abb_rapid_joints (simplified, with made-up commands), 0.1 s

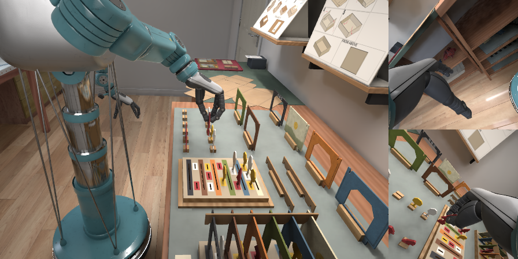R joints 36 52 -76 111 4 -72 84, 415 -278 991, 5 -13 -99, 98 -20 8, 0, tips 14 38 125, 21 53 126, 4 55 125. L joints 15 36 -116 60 -49 -49 153, 145 310 718, -1 0 -100, -100 0 1, 96, tips 15 12 123, 21 -106 124, 4 -106 125. Torso joints 537. Base. Camera 211 -911 1317, 21 85 -49, 98 -21 5
T_ROB_R: MoveAbsJ [35.9,52.3,-75.6,110.7,4.1,-71.7,83.5], v10, fine, tool0;
T_ROB_R: g_MoveTo 0.4;
T_ROB_R: Set_thumb [14.0,38.4,124.6];
T_ROB_R: Set_index [21.3,52.6,125.6];
T_ROB_R: Set_middle [3.8,55.0,125.4];
T_ROB_L: MoveAbsJ [15.1,35.6,-116.1,60.1,-49.5,-49.3,153.2], v10, fine, tool0;
T_ROB_L: g_MoveTo 96.0;
T_ROB_L: Set_thumb [15.2,12.0,123.1];
T_ROB_L: Set_index [21.2,-105.7,124.2];
T_ROB_L: Set_middle [4.1,-106.2,125.3];
Set_torso [536.8];
Set_base [0.0,0.0,0.0];

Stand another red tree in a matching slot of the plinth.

T_ROB_R: MoveAbsJ [36.3,56.2,-75.1,106.7,4.9,-66.4,82.0], v300, fine, tool0;
T_ROB_R: g_MoveTo 0.0;
T_ROB_R: Set_thumb [14.0,41.3,123.7];
T_ROB_R: Set_index [21.5,49.8,125.0];
T_ROB_R: Set_middle [3.9,54.7,124.9];
T_ROB_L: MoveAbsJ [15.1,35.6,-116.1,60.0,-49.5,-49.3,153.2], v10, fine, tool0;
Set_base [0.0,-0.1,0.0];
